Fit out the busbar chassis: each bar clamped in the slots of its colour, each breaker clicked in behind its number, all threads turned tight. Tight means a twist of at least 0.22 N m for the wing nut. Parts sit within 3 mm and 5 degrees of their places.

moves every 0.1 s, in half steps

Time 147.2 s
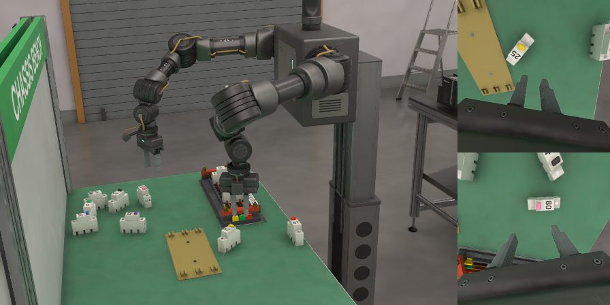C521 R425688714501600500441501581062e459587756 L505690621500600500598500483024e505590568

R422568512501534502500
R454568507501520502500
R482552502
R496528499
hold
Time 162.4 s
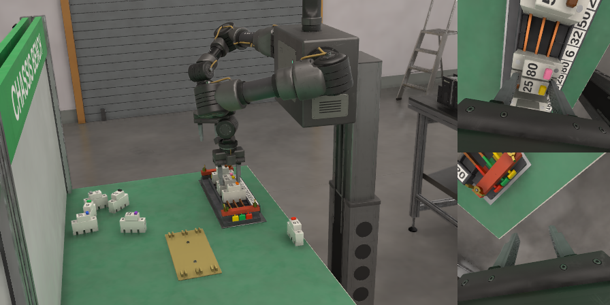C521 R477690794500600500402500521054e501590840 L497704714500600500597500523054e487609660

L500498500
L499492498
L499480498
L502462499
L502446499
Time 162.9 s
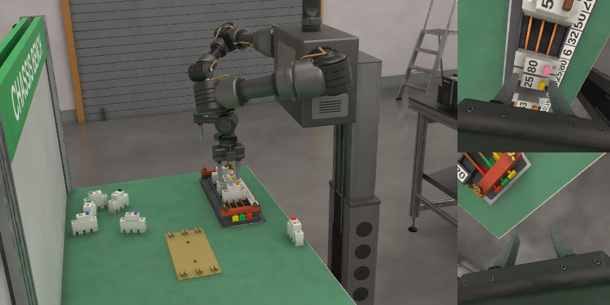C521 R477690794501600500402500521054e501590840 L497699714500600500597500523054e486607660

L502448499
L499462498
L500480500
L500492500
hold
hold
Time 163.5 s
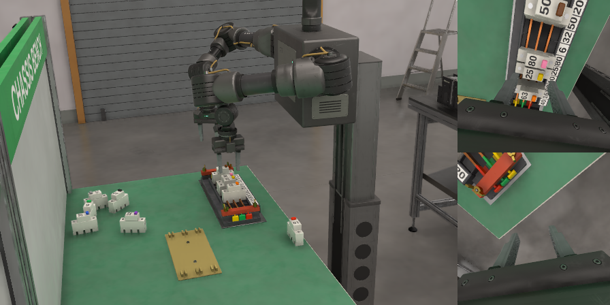C521 R477690794501600500402500521054e501590840 L497692714500600500597500523054e485601659

B500500503
B500500513
B500500529
R499500496 L499500496 B500500547
R497498492 B500500560
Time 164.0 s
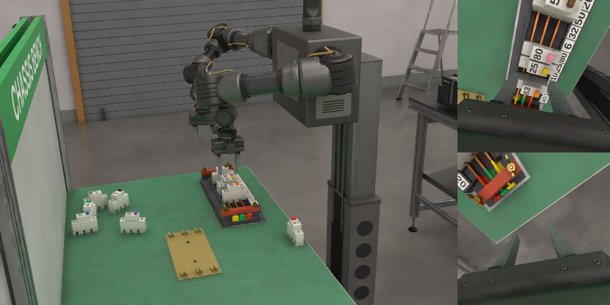C521 R472690788500600500401500516054e491590833 L497692710500600499596500528054e488601652

R497498492 B500500568
L501500496 B500500570
B500500567
B500500559
B500500547
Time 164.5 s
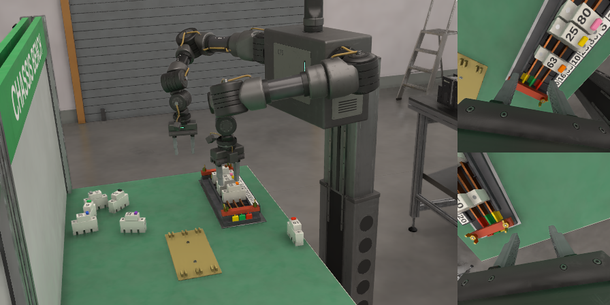C521 R452690756501600500401501489054e461590807 L497692686500600500585500552054e502601631

B500500532
B500500515
R502500506 L499500504
R502500506
hold
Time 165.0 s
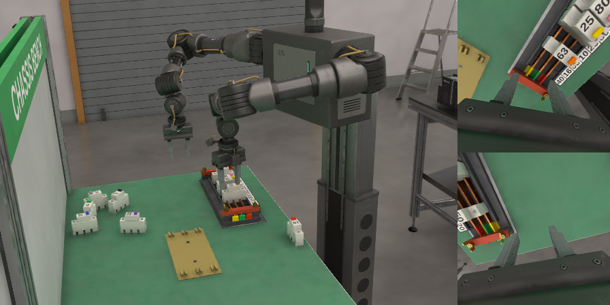C521 R450690749500600500401501484054e455590800 L498692682500600500582500557054e506601626

hold
hold
R490500491500512500508 L507494483e498482488
R477504483500528500500 L518488466e498466471
R454508465501554502500 L534486433e505470435
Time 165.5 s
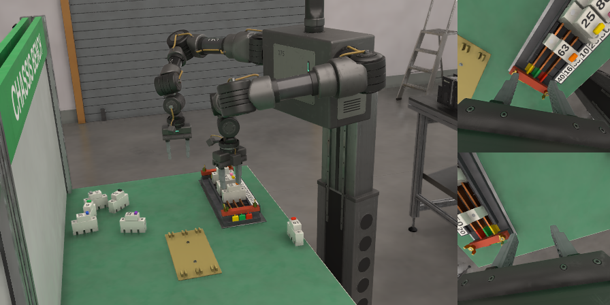C521 R448690748501600500400501492062e454590799 L499691679500600500582500557054e506598624

R436512448501576502500 L550492400e516482399
R420514434500592500500 L561496375
R414514428500598500500 L566498365
R410516430500604500500 L567500365
R411516433501604502500 L569500368
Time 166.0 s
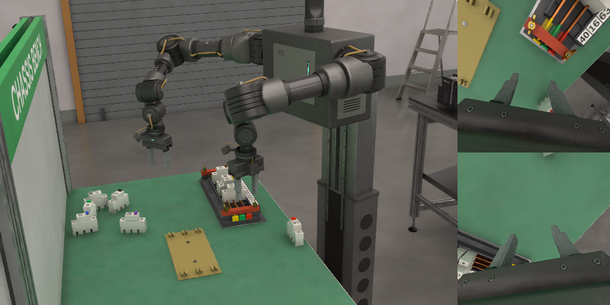C521 R431693734501600500416500555062e445593782 L511690654500600500582500557054e513596596

R412516435501604502500 L569500368
R411516433501604502500 L568500366
R410516430501606502500 L567500365e604490371
R412514429501604502500 L568500366e618488377
R416514434501600502500 L566500372e632494387
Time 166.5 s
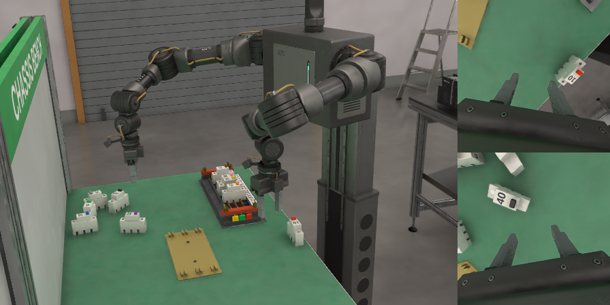C521 R407698716501600500499500600062e440600758 L529690618500600500582500557054e536594564

R423514442501590502500 L559500382
R443510456501570502500 L546500412
R462506471499546503500 L530500441
R481504488499522503500 L514500474
R489502499
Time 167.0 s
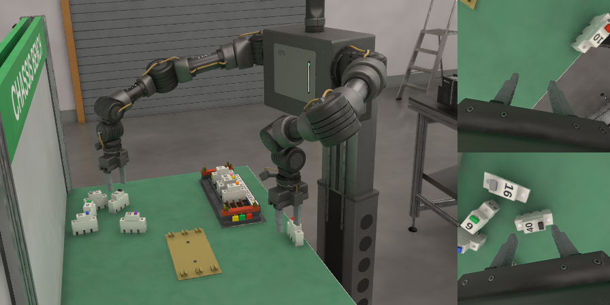C521 R394700706500600500549500587062e440606737 L540690598500600500582500557054e560593548

L499498503
hold
hold
R502520499
R503542501502502499500
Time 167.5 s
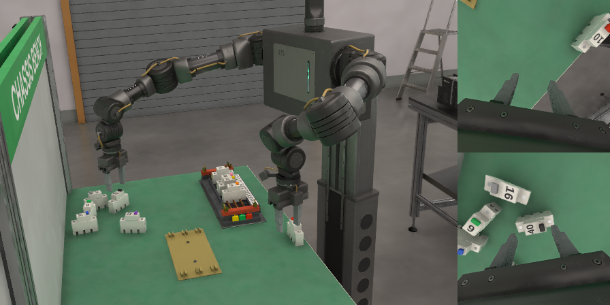C521 R394701706500600499549501587062e440606737 L539690598500600500582500557054e559593548

R501556504
R498548501
R501532502
hold
hold
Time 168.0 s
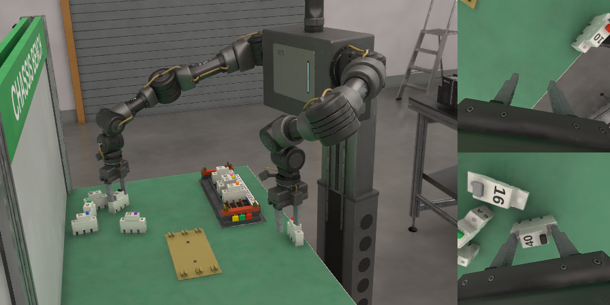C521 R394711707500600500550499587062e443613730 L539690598500600500582500557054e559593548

R500498500500500500471
hold
hold
hold
hold
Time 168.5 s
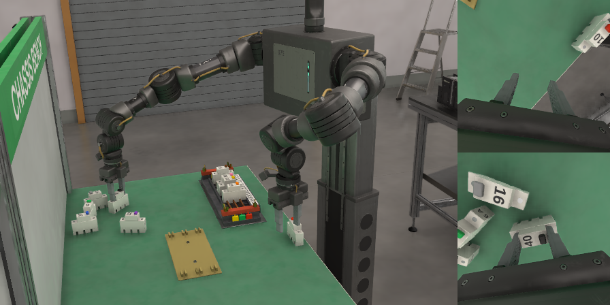C521 R394711707500600500550499587044e443613730 L539690598500600500582500557054e559593548

hold
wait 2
R500482500
R503460501
R510420499498502501500
R522390497498504501500e475420581
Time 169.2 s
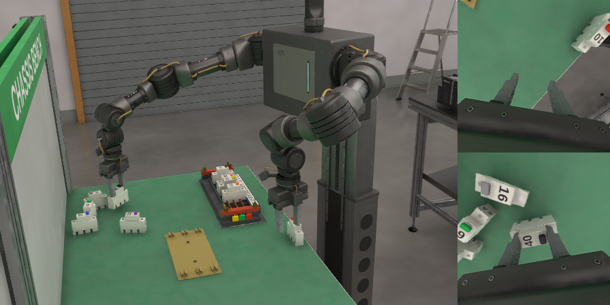C521 R395704707500600500551500586044e441608736 L539690598500600500582500557054e559593548

R544372491498510501500e481406585
R572378488500516500500e488400574
R605410480500522500500e496414561 Le498500501
R631446476501526497500e499434540 Le498498501
R647478472501530496500e500464523
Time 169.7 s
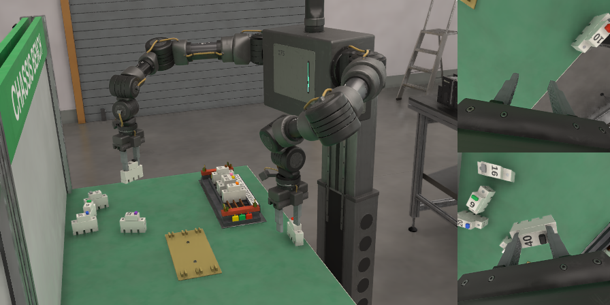C521 R414680703499600500562501578044e438587754 L539690598500600500582500557054e559593548

R647492472501530497500e500488506 L500500500e500498500
R652500473499532498500e500490487 Le503504497
R652502473499532498500e498492471
R651498471499532498500e498498452 Le500500500
R650498469501530497500e500492426 Le498496501
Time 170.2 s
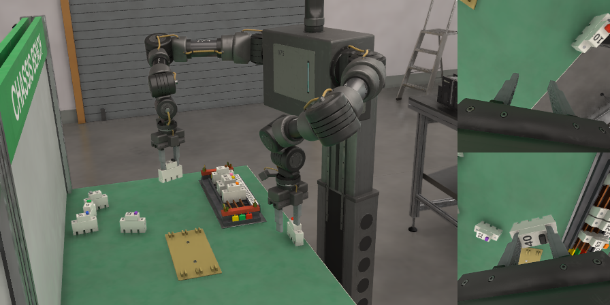C521 R449678696499600499581501559044e438585750 L539690599500600500582500557054e559593548

R651500471501530497500e503490404
R649500472501530497500e510498387
R651500471499532498500e519500366 Le500500500
R647504472499532498500e536494346
R638514476501530497500e549506341
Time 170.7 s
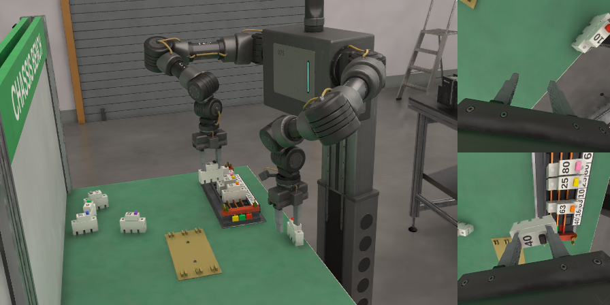C521 R485679689499600499593501536044e442583720 L539690599500600500582500557054e559593548

R623532477501526497500e559534357
R587564483500518500500
R548588492500510500500
R517584500
R503562503
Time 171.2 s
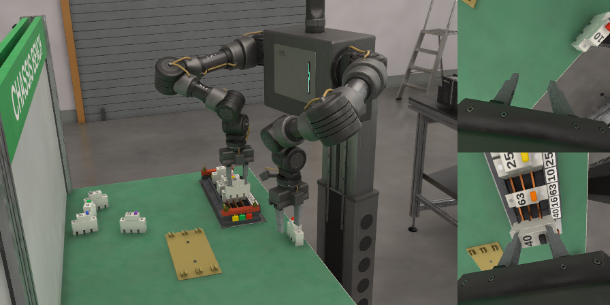C521 R504692685500600501597500524044e451600699 L540690598500600500582500557054e559593548

R499530503
R500508500
hold
hold
hold
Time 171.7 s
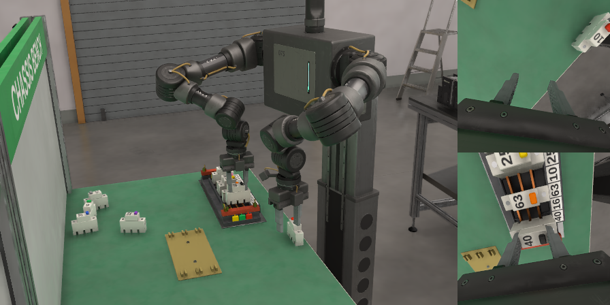C521 R504698685500600500597500523044e451604700 L540690598500600500582500557054e559593548

R498512501
R498524501
R500534500
R500534500
R500534500
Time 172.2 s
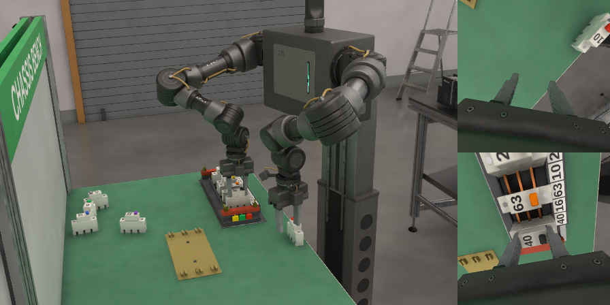C521 R504704685500600500597500523044e452609702 L539690598500600500582500557054e559593548

R500530500
R500522500
R500514500
R500504500
R500498500
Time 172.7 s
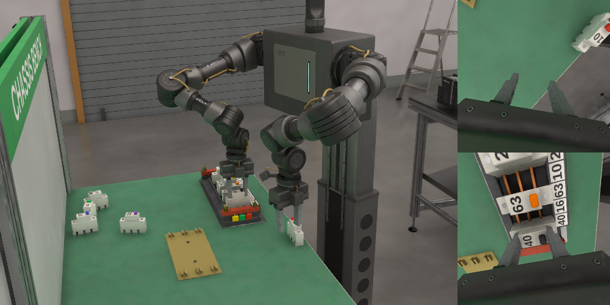C521 R504704685500600500597500524044e452609702 L539690598500600500582500557054e559593548

R500496500
hold
hold
hold
R500498500
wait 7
R500498500500500500510
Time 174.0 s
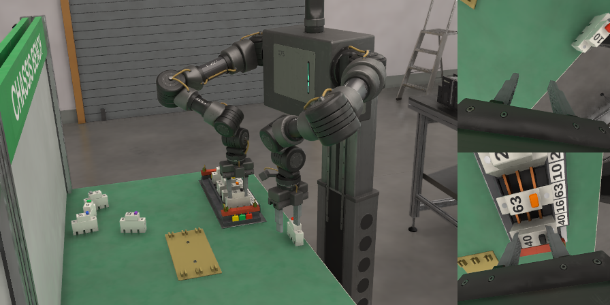C521 R504704685500600500597500524044e452609702 L539690598500600500582500557054e559593548

hold
hold
hold
hold
R500494500
R500484500
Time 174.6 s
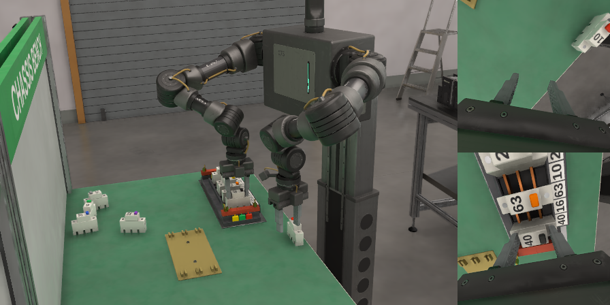C521 R504704685500600500597500524054e452609702 L539690598500600500582500557054e559593548

R500466500
R502448499
R502446499
R501458502
R501476502
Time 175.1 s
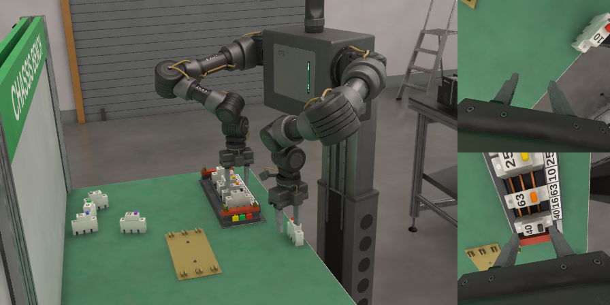C521 R504693685500600500597500524054e451600700 L539690598500600500582500557054e559593548

hold
hold
hold
B500500499
B501500493
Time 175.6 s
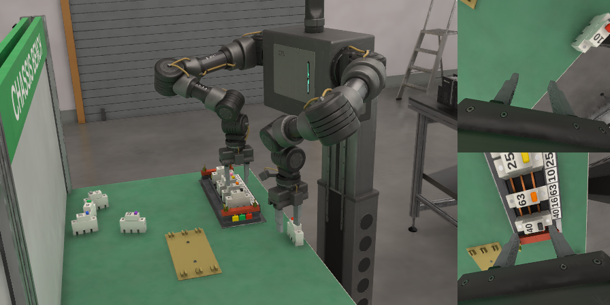C521 R504692685500600500597500523054e451599700 L539690598500600500582500557054e559593548

B502500481
L498500501 B503500466
R497500503500502500500 B503500454
B504500444
L497498503 B505500435
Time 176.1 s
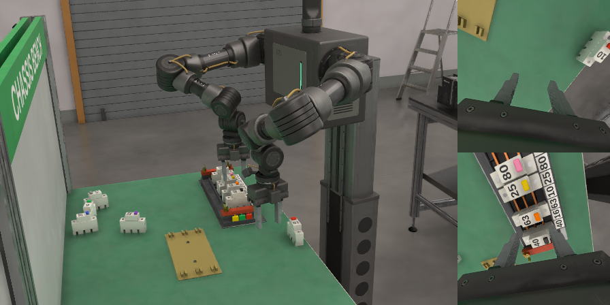C521 R501692696500600500600500508054e451599716 L523690605500600500590500544054e539593552

B506500429
R501500502 B506500424
B506500422
L501500502 B507499421
B506500425
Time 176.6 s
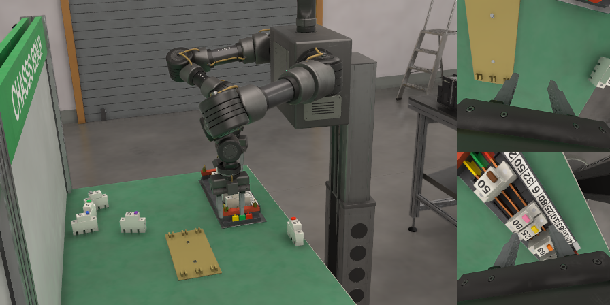C521 R501692715500600500598500483054e457599749 L498690622500600500598500521054e497593568

B506500428
B505500437
B505500446
B504500456
L501500497 B503500468
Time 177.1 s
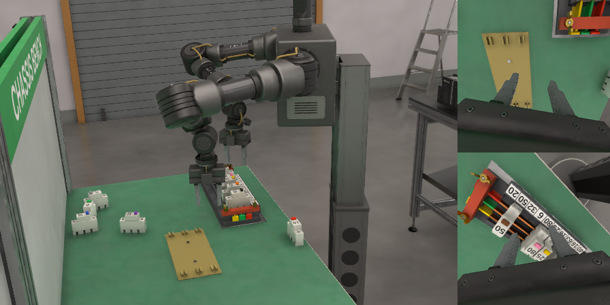C521 R504692733500600500592500460054e469599774 L480690642500600500600500497054e468593589

R499500498 L501500497 B501500482
B500500492
L502500495 B500500491
B501500479
L501500502 B501500465
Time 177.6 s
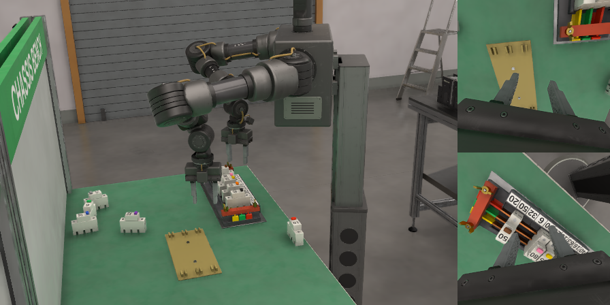C521 R506692736500600501589500455054e473599780 L477690647500600500600500491054e462593594

B501500452
B501500442
L499498504 B501500433
B501500428
B502500423
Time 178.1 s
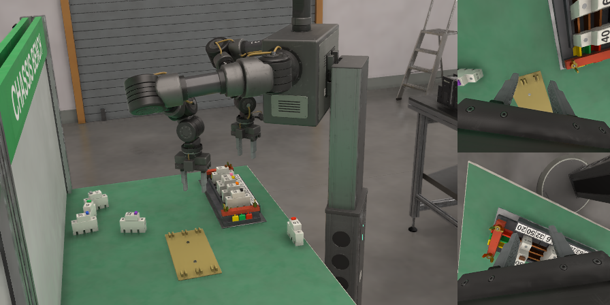C521 R516692751500600500576500435054e493599800 L467690671500600500595500469054e442593622

B502500421
R501500502 B502500422
B501500424
B501500429
B501500437
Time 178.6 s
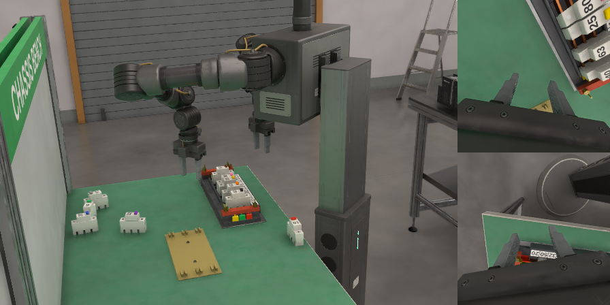C521 R531692764500600500558500418054e524599819 L464690699500600500584500446054e425593661

B502500448
B501500460
B501500471
L499500496 B500500484
R499500496 L501500496
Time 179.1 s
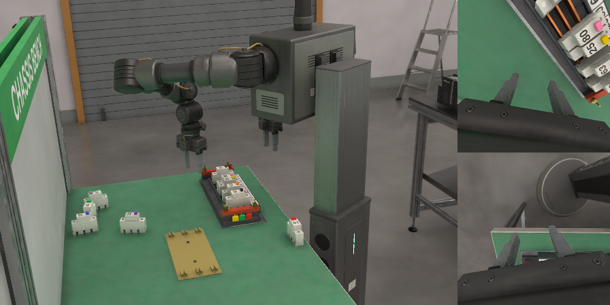C521 R540692770500600500546500411054e540599825 L464690714500600500576500435054e421593682

hold
hold
hold
hold
R501500502
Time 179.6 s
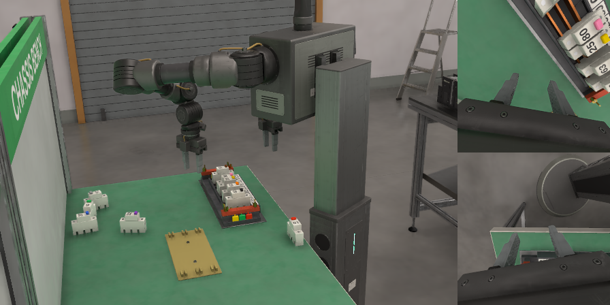C521 R539692769500600500546500411054e540599824 L464690714500600500576500435054e421593682

hold
hold
hold
R506494511 L490502489500496500508
R511490526 L476504474500492500500
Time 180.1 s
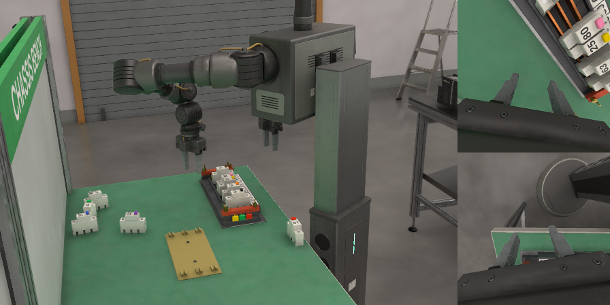C521 R540692770500600500546500411054e541599825 L463690712500600500577500436054e421593681

R523488555 L453510451500482500500
R534490581 L431514429500476500500
R546494603 L414518411500470500500
R551496611 L408518405502468499500e514494339
R551498611 L406520399500466500500e525494352
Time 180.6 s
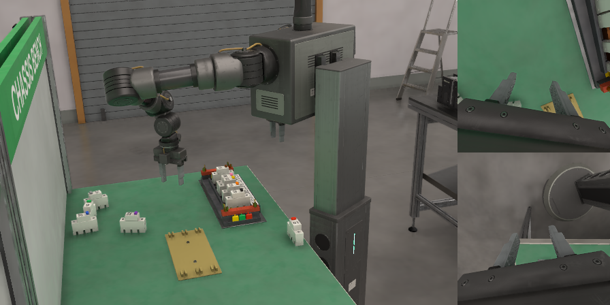C521 R550690793500600500546500411054e565595842 L444694693500600500589500455062e420594650

R545500599 L407518401500466500500e533494368
R533500571 L405520402500466500500e536494384
R521500548 L402520401501466502500
R508500523 L407520403501468502500
L417518412500470500500
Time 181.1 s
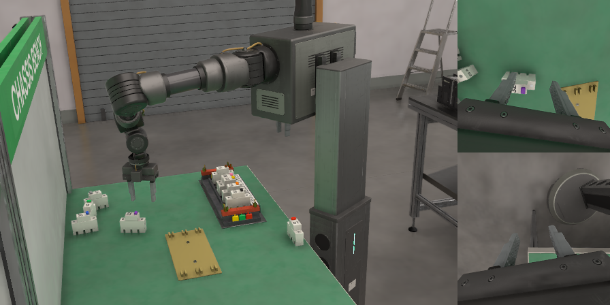C521 R556690806500600500546500411054e587592850 L422699669500600500598500482062e429592623

L439512439500478500500
R500500500 L461508461499486503500
L481502483499494503500
hold
hold
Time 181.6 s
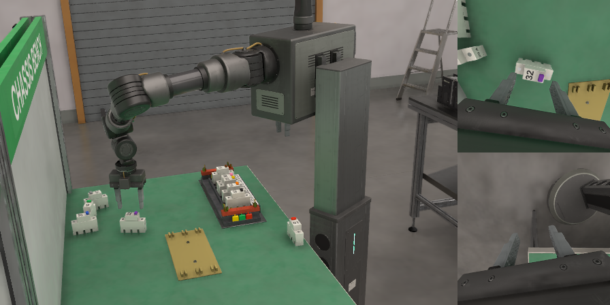C521 R556690806500600500546500411054e587592850 L414700662500600500600500491062e432593617

hold
L500522500500498500500
L503542501
L503554501
L501548502
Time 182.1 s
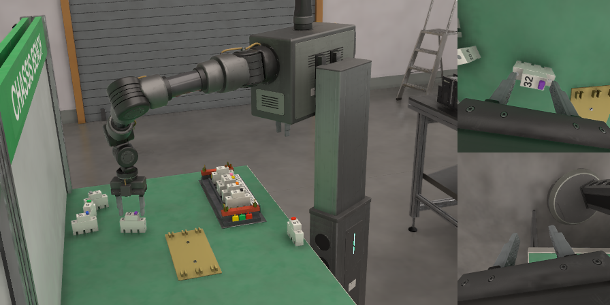C521 R556690806500600500546500411054e587592850 L414708662500600500600500492062e430595620

L500532500
hold
hold
L502498499500500500471
hold
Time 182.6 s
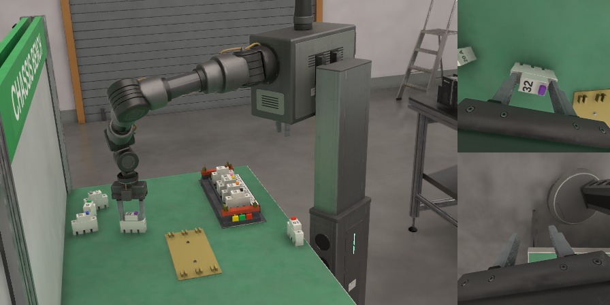C521 R556690806500600500546500411054e587592850 L415711662500600500600500492058e430597622

hold
L500500500
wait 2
L500486500
L501466502
L506430506
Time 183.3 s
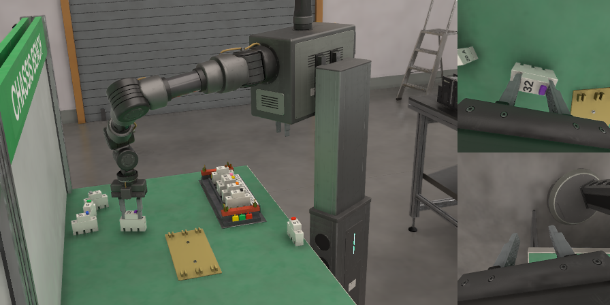C521 R556690806500600500546500411054e587592850 L415708663500600500600500492044e430596621

L515400512500498500500
L531386529500496500500
L550390546500494500500
L572416568500492500500
L588446584499490498500
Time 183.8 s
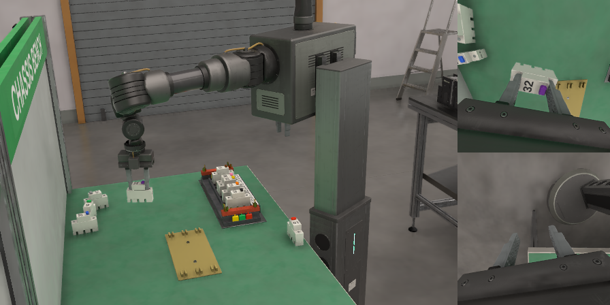C521 R556690806500600500546500411054e587592850 L424684671499600501600501496044e432589617

L598476593499490498500
L602492598499488498500
L604500598500488500500e450502638
L605500597500488500500e456498661
L605498595499488498500e466486677
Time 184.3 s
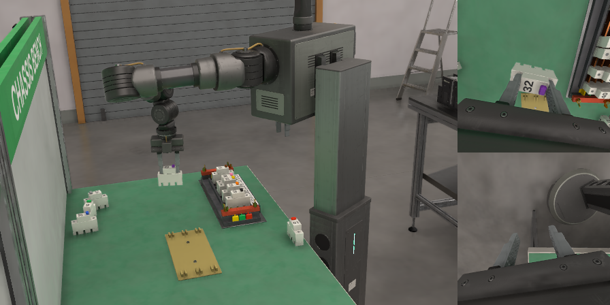C521 R556690806500600500546500411054e587592850 L448681694499600500600501505044e421589646

L603498596501488497500e483488690
L600498594500488500500
L603498596500486500500e525494701
L603498596500486500500e548484699
L602500594502488499500e563488681
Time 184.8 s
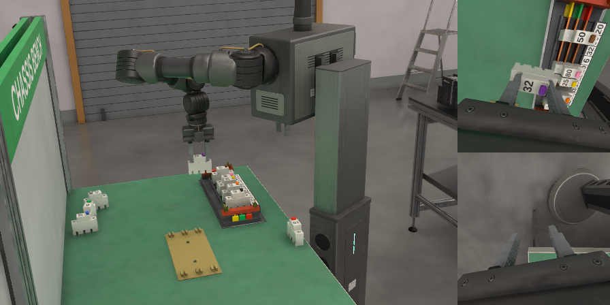C521 R556690806500600500546500411054e587592850 L473681717500600500599501516044e424586694

L598504587502490499500e571498655
L589506579501490497500e569504626
L563508559499492498500e552508584
L538512536500494500500
L515508514
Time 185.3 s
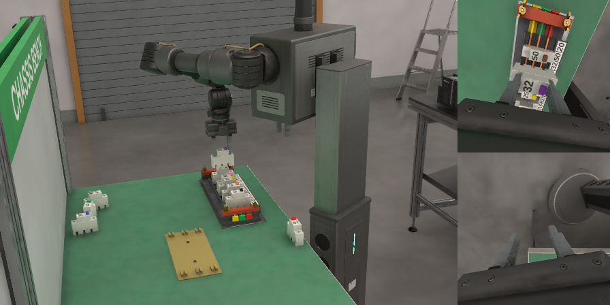C521 R556690806500600500546500411054e587592850 L492683734500600500597500523044e439588722

hold
L500500500
hold
hold
hold
